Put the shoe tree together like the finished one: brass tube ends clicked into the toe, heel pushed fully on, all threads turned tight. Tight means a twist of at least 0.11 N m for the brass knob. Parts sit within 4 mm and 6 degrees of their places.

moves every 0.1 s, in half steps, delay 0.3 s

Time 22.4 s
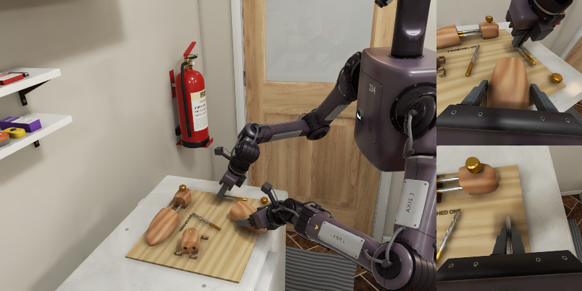C525 R489679534453586518537500593009e582634573 L513680500444550566576500565084e583632385

R495500503500536502500
R499504502500534500500
R503508497500526500500
R505510495500516502500
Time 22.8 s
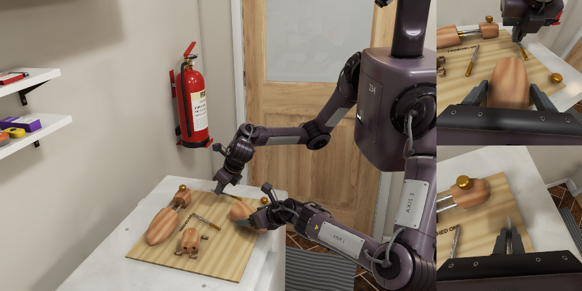C525 R487677535459586530560500580009e580638563 L513680500444550566576500565084e583632385

R505506497500508502500
hold
hold
hold
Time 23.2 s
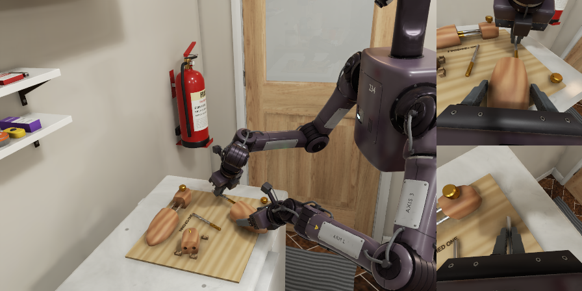C525 R487679535466586538575500566009e577638559 L513680500444550566576500565084e583632385

R505500495500500498500
R509500487
R511500487
R510498491
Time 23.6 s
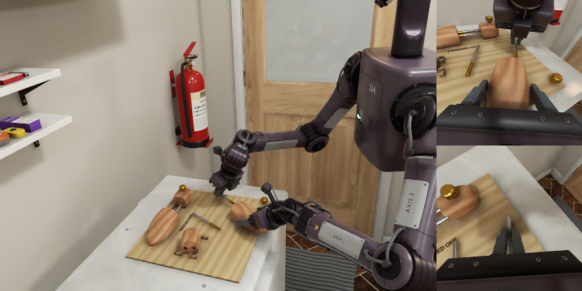C525 R487679535466586538576500565009e578638559 L513680500444550566576500565084e583632385

R510498491
R510498489
R510498491
R507498494
